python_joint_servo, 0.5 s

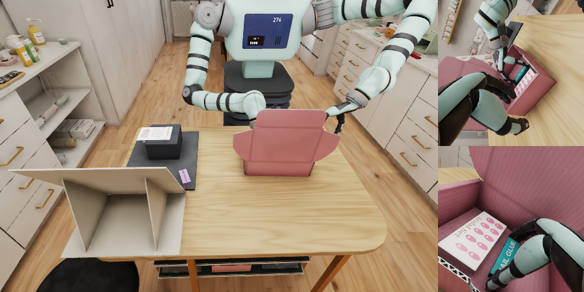R joints 34 19 -42 100 34 -84 89, 492 -16 19, 4 31 -95, 100 -4 2, 71, tips 12 -4 105, 18 79 106, 3 79 105. L joints 106 63 -127 105 -11 18 69, 482 162 118, 24 -6 -97, -4 100 -7, 38, tips 13 -14 104, 18 -64 105, 3 -65 105. Torso joints 278. Base. Camera 1079 -216 565, -77 2 -64, 3 100 0
right.servo_j([0.587, 0.333, -0.738, 1.745, 0.590, -1.467, 1.551])
right.gripper.move(0.071)
right.move_thumb(0.012, -0.004, 0.105)
right.move_index(0.018, 0.079, 0.106)
right.move_middle(0.003, 0.079, 0.105)
left.servo_j([1.847, 1.105, -2.217, 1.827, -0.190, 0.312, 1.198])
left.gripper.move(0.038)
left.move_thumb(0.013, -0.014, 0.104)
left.move_index(0.018, -0.064, 0.105)
left.move_middle(0.003, -0.065, 0.105)
torso.move(0.278)
base.move(0.000, 0.000, 0.000)

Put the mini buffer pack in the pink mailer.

right.gripper.move(0.078)
right.move_thumb(0.013, -0.006, 0.105)
right.move_index(0.018, 0.084, 0.106)
right.move_middle(0.003, 0.085, 0.105)
